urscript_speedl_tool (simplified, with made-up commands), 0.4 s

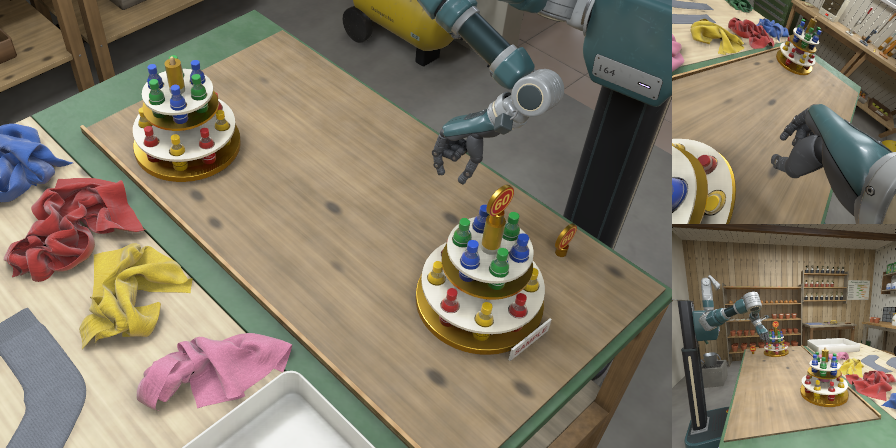R 212 1030 1070, -14 97 -21, -86 -1 50, 15, tips 15 26 125, 16 67 125, 6 44 74, -10 40 66, -21 39 60. Base. Camera 1193, 0 74 67, 100 0 0

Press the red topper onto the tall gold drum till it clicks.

speedl(in_tool([-0.066, -0.227, -0.003, -0.08, -0.09, 0.34]), a=5)
rq_move(217)
set_thumb([0.000, 0.000, 0.000])
set_index([0.000, 0.000, 0.000])
set_middle([0.000, 0.000, 0.000])
set_ring([0.000, 0.000, 0.000])
set_little([0.000, 0.000, 0.000])
set_base([0.000, 0.000, 0.000])
